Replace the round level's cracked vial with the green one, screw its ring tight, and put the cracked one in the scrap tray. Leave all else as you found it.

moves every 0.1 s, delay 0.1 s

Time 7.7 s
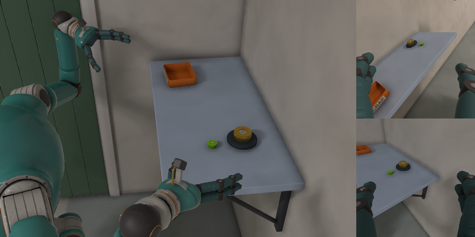C536 R510654407554525580584488447126t500425646i512574647m488574647e446699329 L440652550579526444438539432126t500575645i512426647m488426647e387711588

hold
B501498501
B504493502
B509487504
B513480507
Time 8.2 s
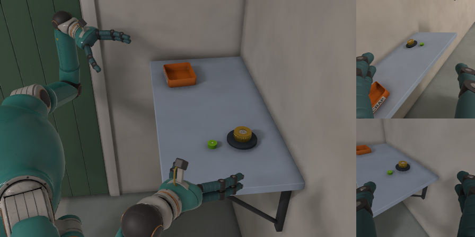C536 R512654407554525580584488447126t500425646i512574647m488574647e447699329 L440652549579526444439539431126t500575645i512426647m488426647e387711587

B517475509
B520470510
B522467511
B522466512
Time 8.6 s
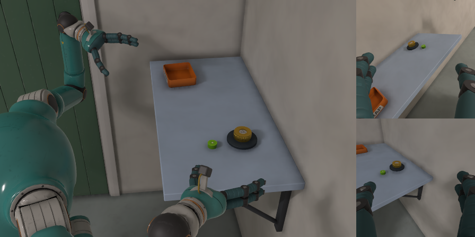C536 R524654402552525582585488450126t500425646i512574647m488574647e459699323 L449652542580526446440539430126t500575645i512426647m488426647e394711580

B522466512
B522468511
B520470510
B518474509
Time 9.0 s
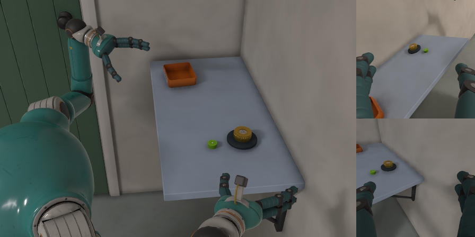C536 R539655396549525583587488453126t500425646i512574647m488574647e477699315 L459652533582526449443539428126t500575645i512426647m488426647e402711570

B514479508
B510485506
B506491503
hold
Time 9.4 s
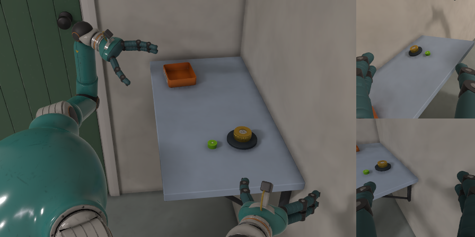C536 R548655393547525584588488454126t500425646i512574647m488574647e489699310 L465652529583526451444539426126t500575645i512426647m488426647e408711563

hold
hold
hold
hold
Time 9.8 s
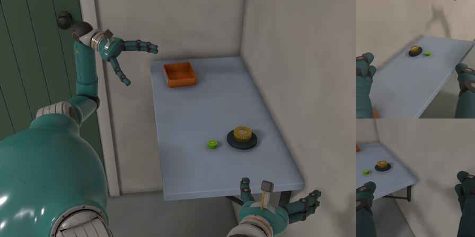C536 R548654393547525584588488454126t500425646i512574647m488574647e490699310 L465652529583526451444539426126t500575645i512426647m488426647e409711563

L511495496503500501500t500493500i500507500m500507500
L523489491506501503500t500488500i500512500m500512500
L534484486509501505500t500489500i500511500m500511500
L541482484511501505500t500491500i500511500m500511500
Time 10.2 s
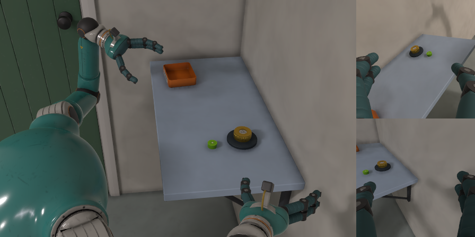C536 R548654393547525584588488454126t500425646i512574647m488574647e490699310 L472649526582532452442541430114t500566646i512435647m488435647e410705565

L542483483511502506500t500493500i500511500m500511500
L541486483511502506500t500494500i500511500m500511500
L532490487509501504500t500494500i500511500m500511500e492443501
Re500500500 L521494492506501502500t500494500i500511500m500511500e487457498
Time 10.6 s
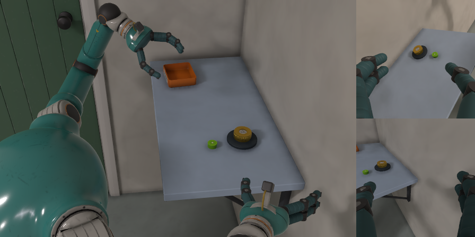C536 R548654393547525584588488454126t500425646i512574647m488574647e490699310 L490643519577547456437547439092t500557646i512448647m488448647e410679570

L514496494504501502500t500493500i500511500m500511500e486464496
L512497496503500502500t500492500i500511500m500511500e486468495
L512496497503500501500t500491500i500512500m500512500e501481497
L513496496503501501500t500491500i500512500m500512500e522493499
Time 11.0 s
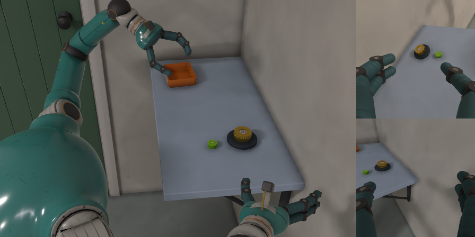C536 R548654393547525584588488454126t500425646i512574647m488574647e490699310 L496641517575552459435549442070t500549646i512461647m488461647e404662568

L514496494504501502500t500491500i500505500m500505500e532499500
L518496492506501503500t500491500i500506500m500506500
L525496489508502505500t500489500
L531496486510503506500t500498499i500503499m500503499
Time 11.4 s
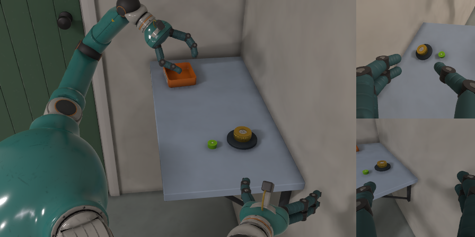C536 R548654393547525584588488454126t500425646i512574647m488574647e490699310 L503640514572558462431550447050t500538646i512470647m488470647e417660567

L535498484512503507500t500491498i500508498m500508498
L538500482514504508500t500497499i500502499m500502499
L539504481515504509500t500490498i500506499m500506499
L537508482515505509500t500498501i500497501m500497501
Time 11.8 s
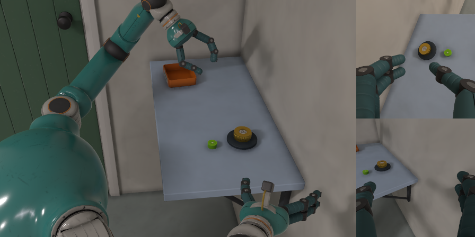C536 R548654393547525584588488454126t500425646i512574647m488574647e490699310 L518640507562572469422550461038t500530645i512476646m488476646e443655559

L533512484514505509500t500496500i500501500m500501500
L530517485514505510500t500502501i500496501m500496501e530486471
L528522486514506510500e523483473
L525525487513506510500e520489475
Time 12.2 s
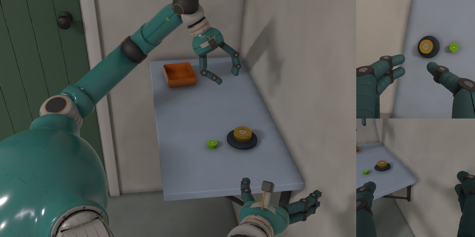C536 R548654393547525584588488454126t500425646i512574647m488574647e490699310 L532647500547586482413543478036t500527645i512475646m488475646e460648545

L522530488512506510500e519493476
L519535488512507511500e519496476
L516537489512507511500e518500477
L513541489512507511500e516500478
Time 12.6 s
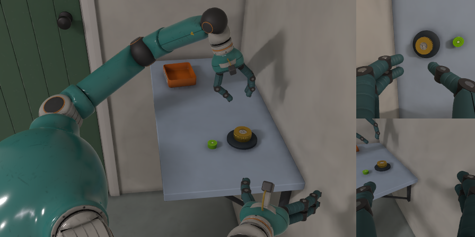C536 R548654393547525584588488454126t500425646i512574647m488574647e490699310 L541661494531595494405531495039t500529645i512473647m488473647e468644534

L509536492509506510500e513501482
L505525495506504507500e509503488
L502515498503502503500
hold
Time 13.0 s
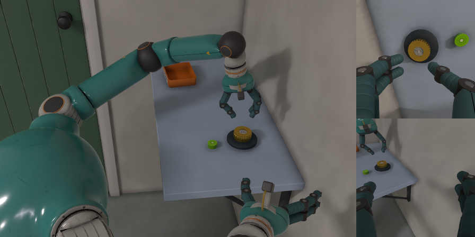C536 R548654393547525584588488454126t500425646i512574647m488574647e490699310 L544675491519598504402519506039t500529645i512473647m488473647e474645526

L500501500500500500500
L500499500
hold
L501503500500500502500
L503510501499500506500
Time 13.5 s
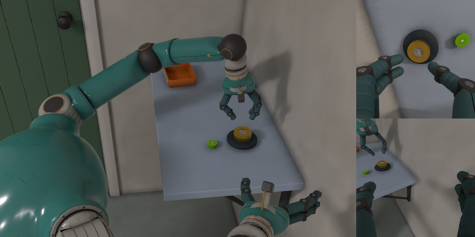C536 R548654393547525584588488454126t500425646i512574647m488574647e490699310 L544675491518598504402518506039t500529645i512473647m488473647e474645526

L505517502498500510500
L506521502497501512500
L505520501498501510500
L502518501499500506500
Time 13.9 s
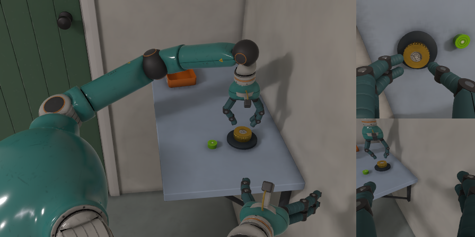C536 R548654393547525584588488454126t500425646i512574647m488574647e490699310 L546683492504600501400504507039t500529645i512473647m488473647e478648521

L501513501
L500506500500500501500
hold
hold
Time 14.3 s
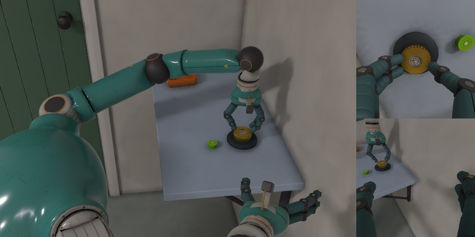C536 R548654393547525584588488454126t500425646i512574647m488574647e490699310 L546687492500600500400500507039t500529645i512473647m488473647e480651519

L501500501
L501504501499500499500
L501508500t500496500i500504500m500504500
L500510500t500497500i500503500m500503500
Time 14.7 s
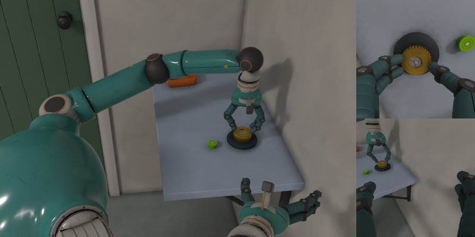C536 R548654393547525584588488454126t500425646i512574647m488574647e490699310 L546688492500600500400500507039t500528645i512473647m488473647e480651519

L500510500t500490497i500508498m500508498
L501513500500499500500t500483495i500514496m500513496
L501515500500496500500t500482494i500516496m500515496
L501515500500492501500i500515496
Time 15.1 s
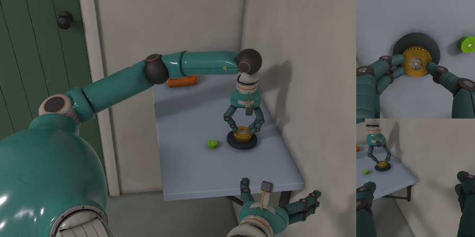C536 R548654393547525584588488454126t500425646i512574647m488574647e490699310 L546689492501600500400501505033t500525644i512474646m488475647e480652520

L501515500500488501500
L501515500500484501500
L501515501500481501500
L501515501500480501500
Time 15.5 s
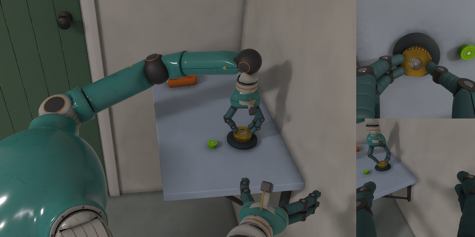C536 R548654393547525584588488454126t500425646i512574647m488574647e490699310 L546689492501600500401501487033t500525644i512474646m488474647e480652521

L501515500500481501500
L501515500500487501500
hold
hold
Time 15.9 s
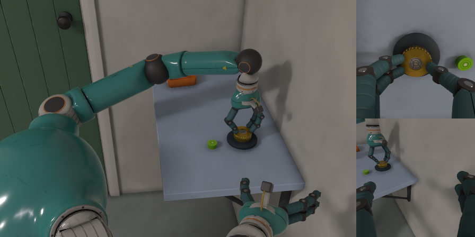C536 R548654393547525584588488454126t500425646i512574647m488574647e490699310 L546689492501600500406501466033t500525644i512474646m488474647e480652520

L501515501500488501500
L501514501499476500500
L501513501499463500500
L501512501499453500500
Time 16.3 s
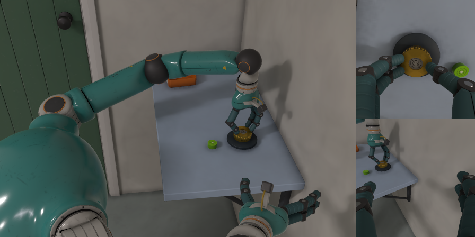C536 R548654393547525584588488454126t500425646i512574647m488574647e490699310 L546689492502600499416501445033t500525644i512474646m488474647e480652521

L501511501499448500500
L501511501499447500500
L501511501499447500500
L501511501499448500500
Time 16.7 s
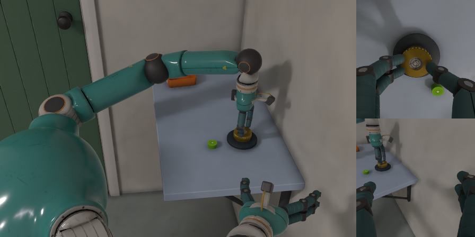C536 R548654393547525584588488454126t500425646i512574647m488574647e490699310 L546689492501600500476500403033t500525644i512475646m488475646e480652520

L500511501498448500500e499500503
L500511500498448499500
L500511500498448499500
L501511500498448500500
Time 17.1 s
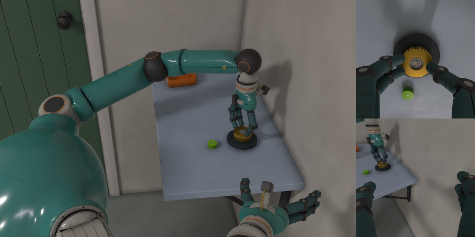C536 R548654393547525584588488454126t500425646i512574647m488574647e490699310 L545689492501600500550499413033t500526644i512475646m488475646e479650521

L501511500498447500500
L501511500498447499500
L502511500498448499500
L502511500498448499500
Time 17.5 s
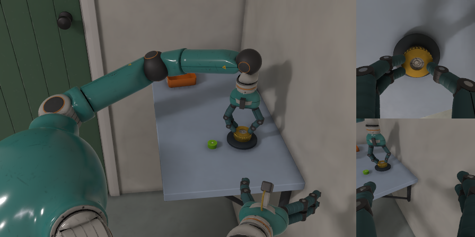C536 R548654393547525584588488454126t500425646i512574647m488574647e490699310 L545689492500600500596500473033t500527645i512476645m488476645e479650520

L502511500499447499500
L502511501499447498500
L502511501499447498500
L502511502499448498500
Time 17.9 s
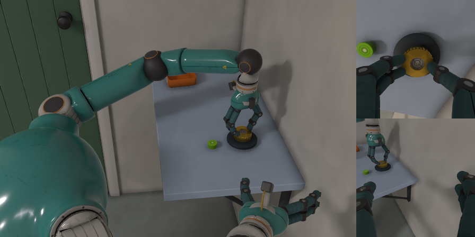C536 R548654393547525584588488454126t500425646i512574647m488574647e490699310 L545689492500600499588500547033t500527645i512476645m488477645e479649520

L502511502499448499500e498498503
L502511502500447499500e498498502
L502512503500447499500
L501512503500447499500
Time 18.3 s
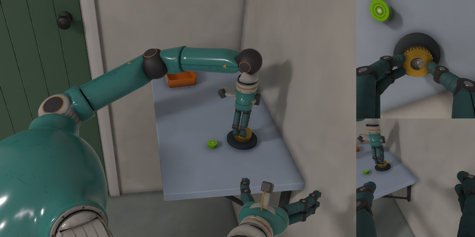C536 R548654393547525584588488454126t500425646i512574647m488574647e490699310 L546689491501600499530501595033t500527645i512476645m488477646e478647520

L501512503500447500500i500512498m500512497
L501512503500449500500
L500512503500458500500
L500511502500469501500t500484495i500512498m500512497
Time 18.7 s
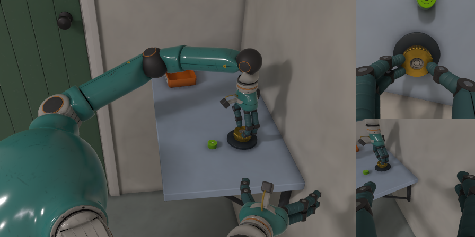C536 R548654393547525584588488454126t500425646i512574647m488574647e490699310 L546689491502600499458502591033t500526645i512475645m488476646e478646520

L500506502500484501500t500490497i500506499m500506498
L500500502501497501500t500503500i500495500m500495499
L499499502501511501500t500512501i500488501m500487500
L500499501501523501500t500515501i500487501m500486500
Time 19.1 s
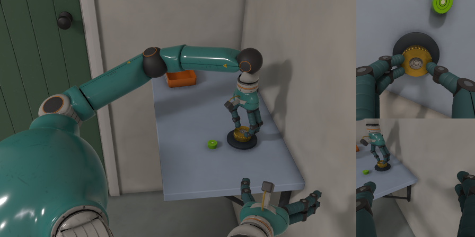C536 R548654393547525584588488454126t500425646i512574647m488574647e490699310 L546689492501600499443501582035t500526644i512473646m488474646e478646520

L500500500501536501500t500511501m500490501
L500500499501546501500i500496500m500496500
L499501500502551501500
L500501500501552501500
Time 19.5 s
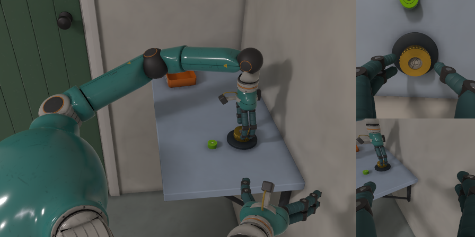C536 R548654393547525584588488454126t500425646i512574647m488574647e490699310 L546688492500600499497501600060t500539646i512462647m488462647e478647520

L500502500501552501500
L500503500501552501500
L500502500501552501500
L500502500501552501500
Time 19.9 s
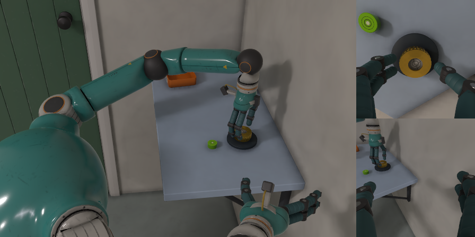C536 R548654393547525584588488454126t500425646i512574647m488574647e490699310 L546689492500600500568500573060t500539646i512462647m488462646e479648520

L500502500501552501500
L500502500501552501500
L501502500501552501500
L501503500501552501500
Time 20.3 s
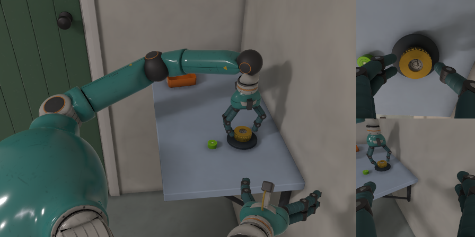C536 R548654393547525584588488454126t500425646i512574647m488574647e490699310 L546690492500600500600500505060t500539646i512462647m488462646e479650520

L500502500501552500500
L500502500501552500500
L500502500501552501500
L500502499502552501500
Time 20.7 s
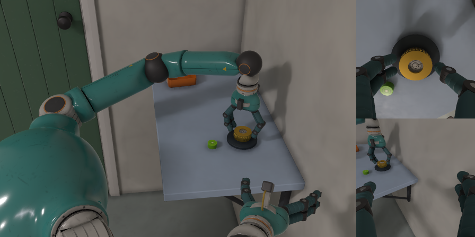C536 R548654393547525584588488454126t500425646i512574647m488574647e490699310 L546691492501600500575499434060t500539646i512462647m488462646e479651521

L500502499501551501500
L500502500501552501500
L500503501501552501500
L500502500501552501500
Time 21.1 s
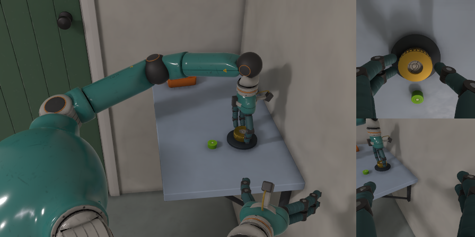C536 R548654393547525584588488454126t500425646i512574647m488574647e490699310 L546692492501600500507500400060t500539646i512462647m488462646e480652521

L500502500501552501500
L499502500501550501500t500496500i500504500m500504500
L499501500501541501500t500495500i500505500m500505500
L500500500501530500500t500495500i500505500m500505500
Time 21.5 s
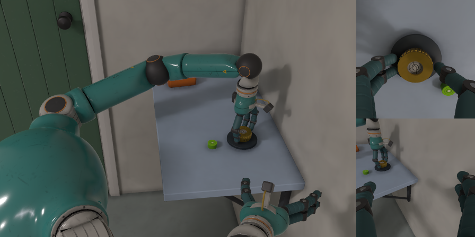C536 R548654393547525584588488454126t500425646i512574647m488574647e490699310 L546693492500600499438500422057t500537646i512464647m488463647e480654521

L500500500501517500500t500495500i500505500m500505500
Lt500495500i500505500m500505500
Lt500498500i500501500m500501500
Lt500490498i500507499m500506499
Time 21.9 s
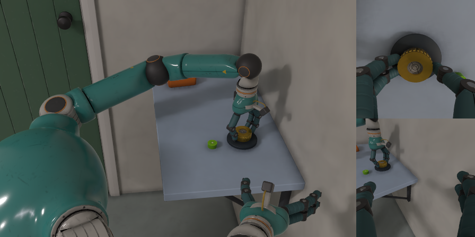C536 R548654393547525584588488454126t500425646i512574647m488574647e490699310 L546693492501600500423500436048t500534646i512468647m488468647e480654521

L500501500500498500500t500482495i500513497m500512497
L500501500499489500500t500479493i500515496m500515496
L501501500499477500500t500481495m500513497
L501501500499464499500t500481495i500515497m500514497
L501501500499453499500
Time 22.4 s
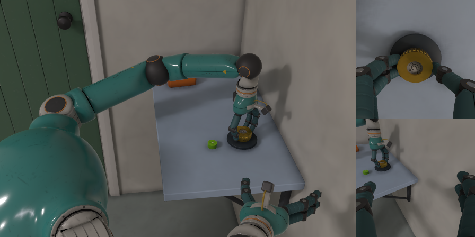C536 R548654393547525584588488454126t500425646i512574647m488574647e490699310 L546693492500600499435500424045t500532645i512469646m488470646e480654521

L501501500499449499500t500482495i500514497m500513497e498496500
L501501500499448499500
L501501500499448499500t500483495
L501501501498448499500m500512498
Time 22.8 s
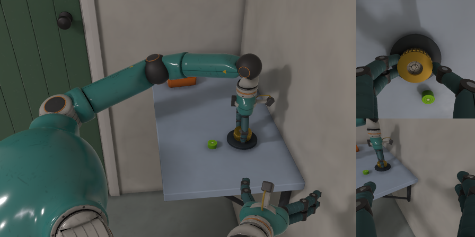C536 R548654393547525584588488454126t500425646i512574647m488574647e490699310 L546693492501600500501500400045t500532645i512469646m488470646e479652521

L501501501498447499500i500513497
L501501501499447499500
L501501501499448499500
L501501501498448498500
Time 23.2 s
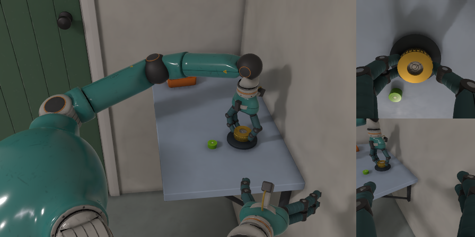C536 R548654393547525584588488454126t500425646i512574647m488574647e490699310 L546693492500600500571500430045t500532645i512469646m488470646e480652521

L500501501498448498500
L500501501499448499500
L500501501499447499500
L500502501499447498500e497496503
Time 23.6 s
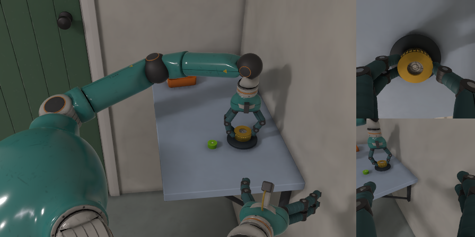C536 R548654393547525584588488454126t500425646i512574647m488574647e490699310 L546693492500600500600500500045t500532645i512469646m488470646e479651521

L500502501499448498500
L500502501499448498500
L500502501499448498500
L500502501499448499500
